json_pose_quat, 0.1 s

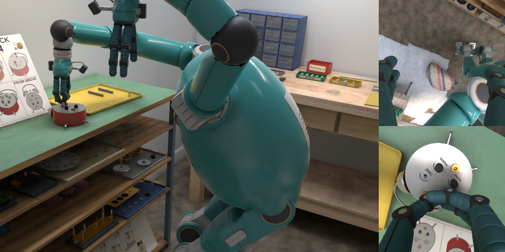R 563 -57 80, 2 0 -100, -4 100 0, 0, tips 0 -2 141, 12 -11 127, -12 5 142. L 247 362 328, 0 0 -100, 0 -100 0, 126, tips 0 75 145, 12 -74 147, -12 -74 147. Base. Camera 14 1334 559, 8 -93 -36, -99 -11 6
{"right": {"position": [0.563, -0.057, 0.080], "rotation": [0.008, -0.019, 1.000, 0.002], "gripper": 0.000, "thumb": [0.000, -0.002, 0.141], "index": [0.012, -0.011, 0.127], "middle": [-0.012, 0.005, 0.142]}, "left": {"position": [0.247, 0.362, 0.328], "rotation": [0.000, -1.000, 0.000, -0.001], "gripper": 0.126, "thumb": [0.000, 0.075, 0.145], "index": [0.012, -0.074, 0.147], "middle": [-0.012, -0.074, 0.147]}, "base": [0.000, 0.000, 0.000]}

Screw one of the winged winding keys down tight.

{"right": {"position": [0.563, -0.054, 0.072], "rotation": [0.004, 0.075, 0.997, 0.000], "thumb": [0.000, 0.010, 0.134], "index": [0.012, -0.014, 0.124], "middle": [-0.012, -0.006, 0.137]}, "left": {"position": [0.248, 0.362, 0.328], "rotation": [0.000, -1.000, 0.000, 0.000]}}
